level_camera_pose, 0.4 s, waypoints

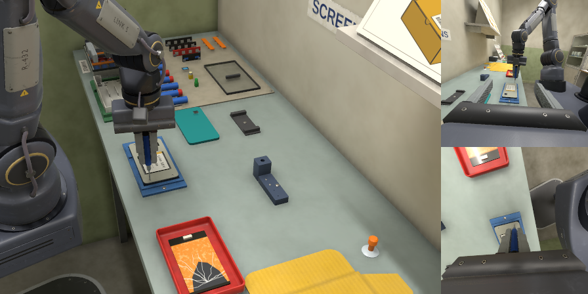R -136 562 763, 0 100 0, -98 0 -19, 12. L -236 477 1053, 37 0 -93, -93 0 -37, 94. Base. Camera 640, 1 58 82, 100 -1 0
R466641441500600500402500481012 L441619513537500407407500463094 B500500500

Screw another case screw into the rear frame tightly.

R466640441500600500432500426000
